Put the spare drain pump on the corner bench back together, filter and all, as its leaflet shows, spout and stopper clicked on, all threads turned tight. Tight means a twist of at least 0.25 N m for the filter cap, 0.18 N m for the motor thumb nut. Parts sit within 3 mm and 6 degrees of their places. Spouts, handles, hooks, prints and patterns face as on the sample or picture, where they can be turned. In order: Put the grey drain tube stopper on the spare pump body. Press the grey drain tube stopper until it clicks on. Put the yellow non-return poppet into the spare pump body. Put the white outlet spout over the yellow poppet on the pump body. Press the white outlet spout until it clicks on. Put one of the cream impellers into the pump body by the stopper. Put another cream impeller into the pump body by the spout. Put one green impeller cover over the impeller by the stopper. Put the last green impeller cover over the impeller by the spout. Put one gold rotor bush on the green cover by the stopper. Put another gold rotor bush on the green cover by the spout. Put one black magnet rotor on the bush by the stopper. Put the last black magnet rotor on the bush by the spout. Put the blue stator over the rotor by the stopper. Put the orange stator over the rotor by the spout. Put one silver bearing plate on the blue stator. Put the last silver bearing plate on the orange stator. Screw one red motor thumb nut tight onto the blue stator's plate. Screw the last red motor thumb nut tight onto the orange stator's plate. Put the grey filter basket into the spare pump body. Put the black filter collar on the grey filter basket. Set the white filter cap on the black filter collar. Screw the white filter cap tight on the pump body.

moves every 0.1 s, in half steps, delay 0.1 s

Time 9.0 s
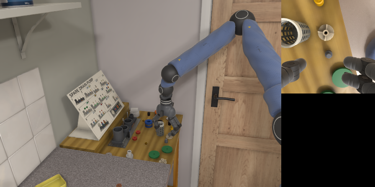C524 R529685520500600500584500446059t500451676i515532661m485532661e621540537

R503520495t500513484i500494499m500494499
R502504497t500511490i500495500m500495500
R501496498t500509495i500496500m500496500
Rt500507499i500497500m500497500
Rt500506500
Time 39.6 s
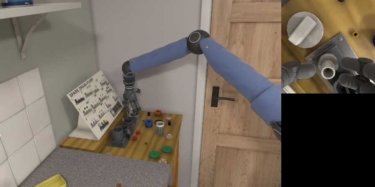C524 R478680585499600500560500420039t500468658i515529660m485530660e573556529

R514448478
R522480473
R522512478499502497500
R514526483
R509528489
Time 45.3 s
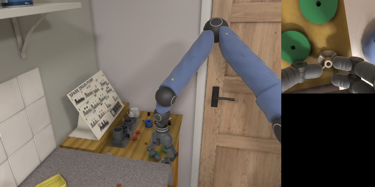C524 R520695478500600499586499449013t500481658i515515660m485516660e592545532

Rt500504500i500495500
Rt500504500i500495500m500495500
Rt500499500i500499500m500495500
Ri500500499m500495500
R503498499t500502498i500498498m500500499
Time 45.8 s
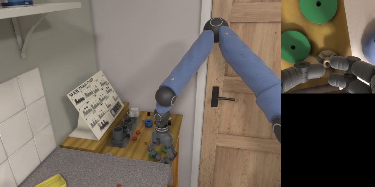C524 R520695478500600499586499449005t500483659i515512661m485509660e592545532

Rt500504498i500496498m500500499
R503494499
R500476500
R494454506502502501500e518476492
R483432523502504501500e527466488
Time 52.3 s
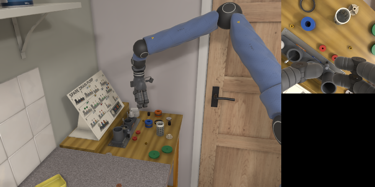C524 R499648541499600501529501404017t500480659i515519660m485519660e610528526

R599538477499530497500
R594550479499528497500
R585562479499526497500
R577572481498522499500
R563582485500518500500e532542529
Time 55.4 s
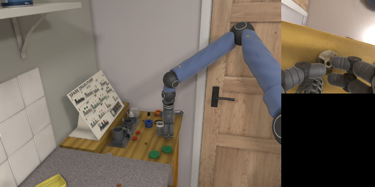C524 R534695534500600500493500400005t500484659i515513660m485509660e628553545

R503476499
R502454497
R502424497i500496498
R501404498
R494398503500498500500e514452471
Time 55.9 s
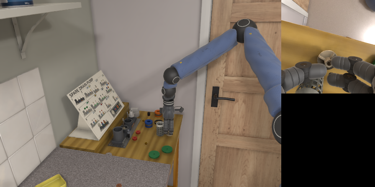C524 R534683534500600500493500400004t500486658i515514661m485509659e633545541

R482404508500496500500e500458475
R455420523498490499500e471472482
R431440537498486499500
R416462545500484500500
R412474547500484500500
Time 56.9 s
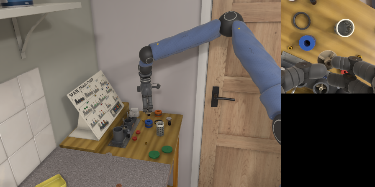C524 R499660553501600499516499401004t500486658i515514661m485509659e602539532

R425504541503486502500e409518479
R425506541503486502500e408522476
R428512540501486503500
R430516539501486503500
R443518532503488504500
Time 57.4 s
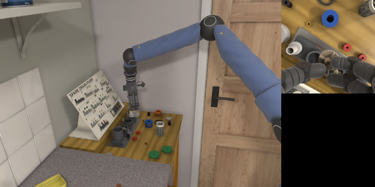C524 R478663564501600499528498404004t500485660i515513660m485509659e578543525

R462518523503492502500
R484512512
hold
R504496497501500503500
hold
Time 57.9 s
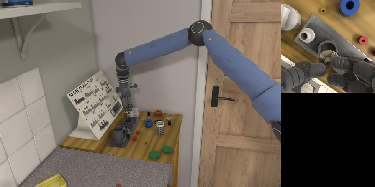C524 R471667568500600500533500406004t500485660i515513660m485509659e572546523

hold
R500500496507500504500
R500502496515500506500
R502504497515500506500
R504508497
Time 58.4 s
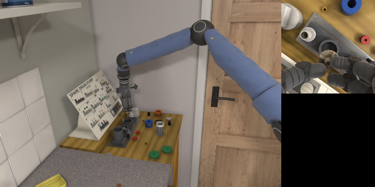C524 R470668568497600506533507406004t500485660i515513660m485509659e575545524

R503516499
R501524498
R501534498
R504544497
R504552497
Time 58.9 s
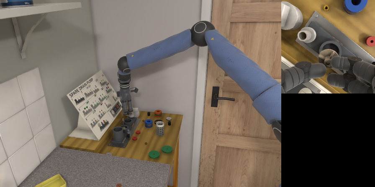C524 R470675568497600508533509406004t500485660i515513660m485509659e574549526

R504554497t500503498i500497499
R502548497
R502538497
R504520497
R503504499
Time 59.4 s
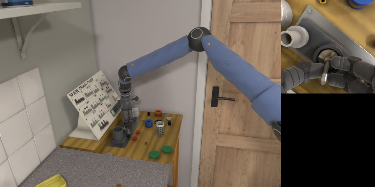C524 R471688568497600508533509406004t500485660i515513660m485509659e572555528

hold
hold
R502496497t500502498i500498499
R502494497t500501500i500499500
Rt500499500i500501500m500501500
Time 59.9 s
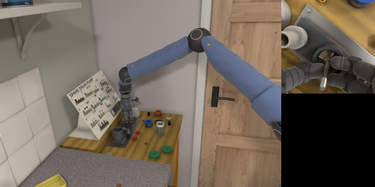C524 R470688568497600508533509406004t500485659i515513660m485509659e572555529

R504490497t500497500i500503500m500503500
R503472499t500495500i500505500m500505500
R503450499t500490500i500510500m500512501
R503422495t500484501i500517500m500519501
R509404489500498500500t500481503i500522508m500525507
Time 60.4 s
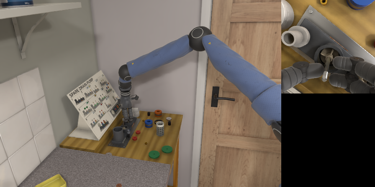C524 R471679568496600508533509406023t500476660i515523660m485520660e574551527

R516402470500490500500t500485505i500516507
R528416449499484497500i500509505
R541444427499476497500t500497502m500504502
R548470410497470498500
R552496406497468498500
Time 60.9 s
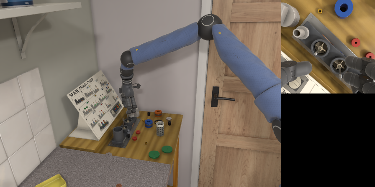C524 R477662556495600507546509412056t500461665i515538667m485539667e587537524

R552510403497468496500
R552522403497468496500
R551528405496468495500
R551534407496470495500
R549536408497470498500
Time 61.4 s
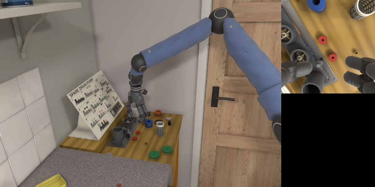C524 R490667531496600504570506429056t500461664i515539667m485539667e596533526

R549540408497470498500e506504506
R549542411497470496500
R547546412497470496500
R546546413497472498500
R546548418497472498500
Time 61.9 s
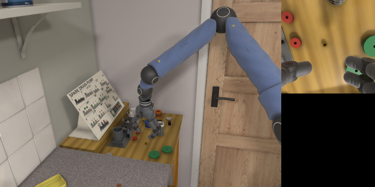C524 R503679508498600502587503450056t500461664i515539667m485539667e596534526

R542546425497474496500
R532538442497480496500
R521526462498488499500
R513512480
hold
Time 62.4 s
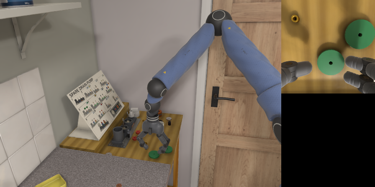C524 R511690493500600501594501467056t500461664i515539667m485539667e592537527

R501496498
hold
hold
hold
R504512497498500499500
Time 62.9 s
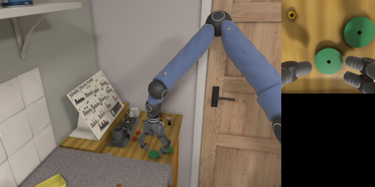C524 R511690493500600501594501466056t500461664i515539667m485539667e592537527

R505526498
R504530500
R503524499500498500500e482516504
R501512498
hold
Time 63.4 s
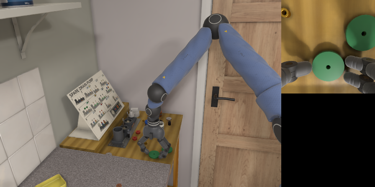C524 R511696493500600500595499467056t500461664i515539667m485539667e589540528

hold
R503500499t500505494i500495493m500495493
R503502499
R501502498
R501500498t500500501i500501502m500500502
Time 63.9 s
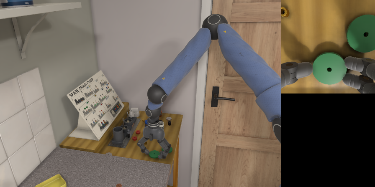C524 R511697493500600500595500467050t500463660i515536661m485536661e589541528

Rt500502502i500499503m500499503
Rt500504501i500497502m500497502
hold
Rt500505498i500495498m500495498
R501496498
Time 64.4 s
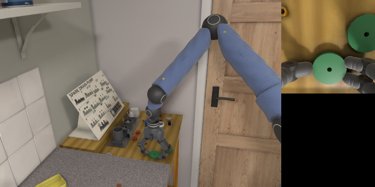C524 R511697493500600500595500467050t500464662i515535663m485536663e588541528

R499478502i500496498
R496458507500496500500
R483438523500488500500t500505498
R470428541502480501500
R457428556502474501500
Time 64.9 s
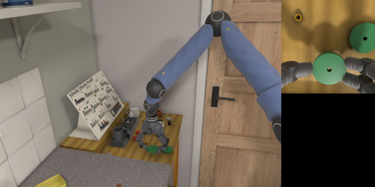C524 R506684499500600500597500477050t500464661i515535662m485535663e593535526

R451438564500470500500
R447446571500468500500
R445452575502468501500e474478469
R444456576502466501500e463482468
R442460575502464501500
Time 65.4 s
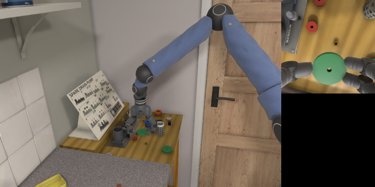C524 R491672519501600499600499508049t500464661i515535662m485535663e589528518

R444466576502464501500
R443472578503464502500
R442476580503464502500
R442480580502464501500
R444490576501466503500
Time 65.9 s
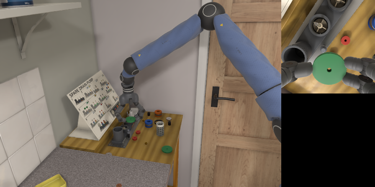C524 R476666538501600500593499537049t500464661i515535662m485535663e576527510

R448500569501470503500
R466512550502478501500
R483518527502486501500
R494510510
hold
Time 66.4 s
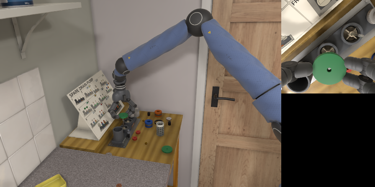C524 R467669550501600500585499553049t500464661i515535662m485535663e566533508

hold
R504496497501500503500
hold
hold
R500500496
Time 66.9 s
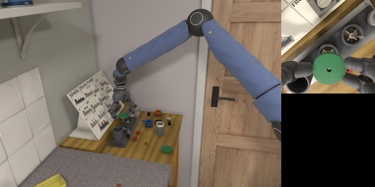C524 R467669550500600500585500553049t500464661i515535662m485535663e567533509

R497504494501500498500
R498508495
R502510497
R504512500
R503514499
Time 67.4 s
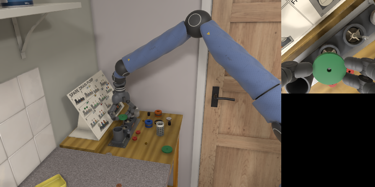C524 R467672549501600500585499553049t500464661i515535662m485535663e565534509

R501514498
R502512497
hold
R503506499
hold
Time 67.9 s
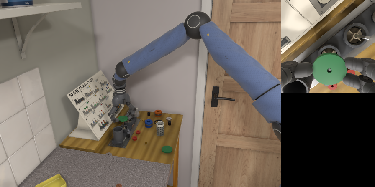C524 R467675549500600500585499553049t500464660i515535662m485535662e564536509

hold
R501498498t500503500i500498500m500497499
R503494499t500501500i500499500m500499500
R504484497t500499501i500501501m500500501
R505474498t500500499i500501502m500501502
R505470498t500501499
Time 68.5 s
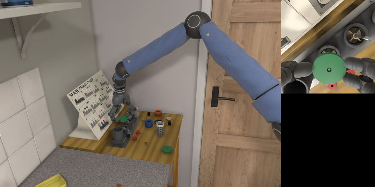C524 R467673549500600500585499553051t500463661i515536663m485536664e565534509

R504472497t500500501
R502482497
Rt500498502
R503498499m500500499
hold
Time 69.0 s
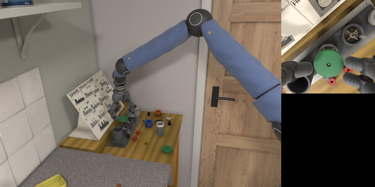C524 R467670549500600500585499553052t500462662i515537664m485537664e566533508

Rt500503497i500496496m500496496
Rt500512496i500489496m500488496
Ri500489497
Ri500491499m500490499
Ri500494500
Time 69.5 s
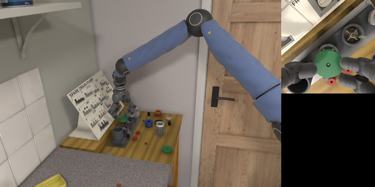C524 R467670549500600500585499553031t500473658i515526660m485526660e566533508

Rt500505500i500495500m500495500
Rt500504499i500499499m500499499
Rt500510496i500495497m500495497
Rt500499500i500499500m500499500
Rt500504498i500493498m500493498
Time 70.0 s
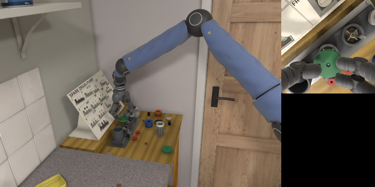C524 R467670549500600500585499553018t500480656i515520659m485520658e566533508

Rt500497503i500500502m500500502
Rt500505499i500496499m500496499
Rt500498502i500503502m500503502
R503508499i500502501m500502501
R503520499
R502530497i500501500
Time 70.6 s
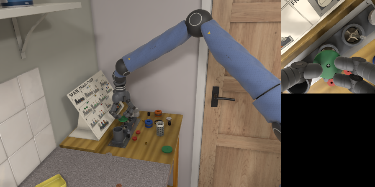C524 R467673549500600500585499553019t500479658i515520660m485520660e565534509

R502532497
R504538497
R503540499i500501501m500501501
R503538499i500502501
R503538499m500502501
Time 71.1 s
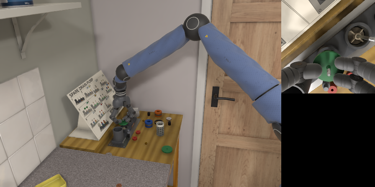C524 R467680549501600500585499553019t500479658i515520659m485520659e563538510

R504538497t500498502
R504536497i500502502
R503528499
R503520499
Rm500502502
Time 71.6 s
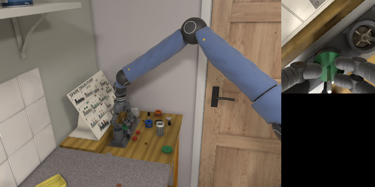C524 R467687549500600501585499553019t500479658i515520659m485520659e561542512

hold
R504514500t500497503i500502503
Rm500502503
R504512500t500492503i500508503m500507503
R504506497t500481504i500518502m500518502
R504500497t500473509i500527509m500527509
R505498498t500472509i500528509m500528509
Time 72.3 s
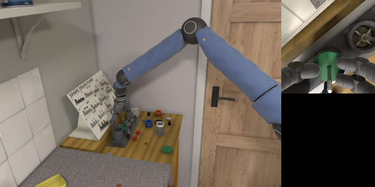C524 R467686549500600500585500553050t500462663i515535663m485535663e561541512

R505498498t500477508i500524509m500524509
R503478499t500499501i500506503m500506503
R505446496t500509499i500493499m500493499
R515426485t500511498i500488498m500488498
R530424475500502500500t500507498i500491498m500491498
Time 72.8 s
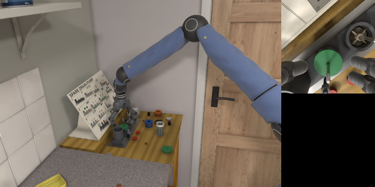C524 R468678548500600500585500553065t500457667i515544668m485543668e565536510

R555444459500504500500
R576470441t500500501
R590494433498504499500t500499501
R592506430498504499500t500499500
R592518430499504497500t500501499
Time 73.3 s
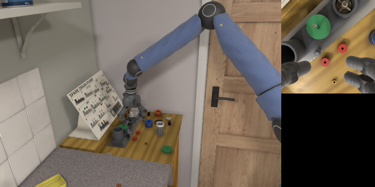C524 R490672532499600500587500550058t500459666i515539667m485539667e583525512

R590522429499504497500
R589526430499504497500
R591528431498504499500
R590530433500504500500
R588534432500504500500
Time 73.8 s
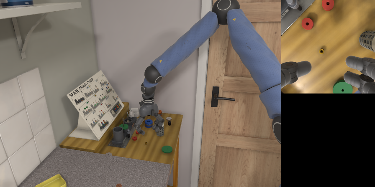C524 R511680517499600501588500547058t500460665i515539667m485539667e598522517

R585536433498504499500
R578536438
R562532454499502497500
R543524469
R521512482498502499500
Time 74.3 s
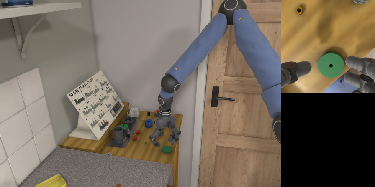C524 R528689503500600501589500545058t500460665i515539667m485539667e604524521

R508502493
hold
hold
R503512499
R503528499
